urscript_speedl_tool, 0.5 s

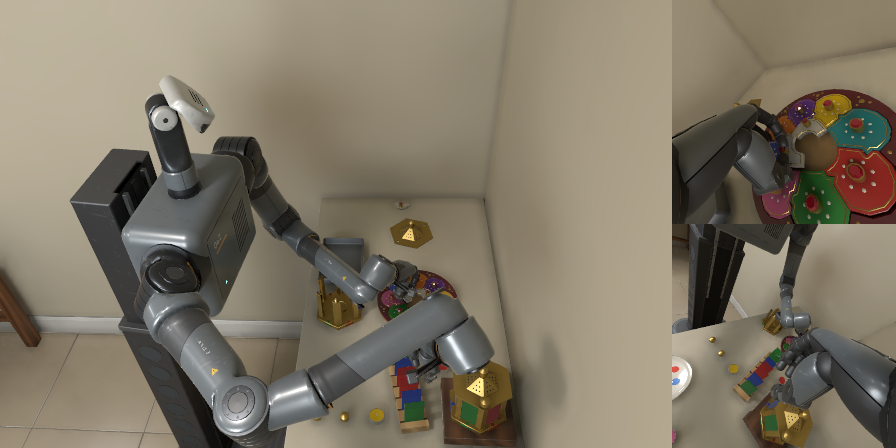R 106 965 649, 0 100 0, -31 0 95, 21, tips 17 28 124, 25 66 125, 6 65 124, -13 40 66. L 115 1248 1088, 5 100 5, -52 7 -85, 0, tips 17 -35 107, 25 -57 109, 6 -45 63, -14 -43 57. Base. Camera 2050, -4 67 74, 100 6 0

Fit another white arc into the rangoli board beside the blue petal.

speedl(in_tool([0.000, 0.000, 0.000, 0.00, 0.00, 0.00]), a=5) # right
rq_move(198) # right
set_thumb([0.000, 0.000, 0.000]) # right
set_index([0.000, 0.000, 0.000]) # right
set_middle([0.000, 0.000, 0.000]) # right
set_ring([0.000, 0.000, 0.000]) # right
speedl(in_tool([-0.001, -0.001, 0.012, 0.00, 0.00, 0.00]), a=5) # left
rq_move(255) # left
set_thumb([0.000, 0.000, 0.000]) # left
set_index([0.000, 0.000, 0.000]) # left
set_middle([0.000, 0.000, 0.000]) # left
set_ring([0.000, 0.000, 0.000]) # left
set_base([0.000, 0.000, 0.000])
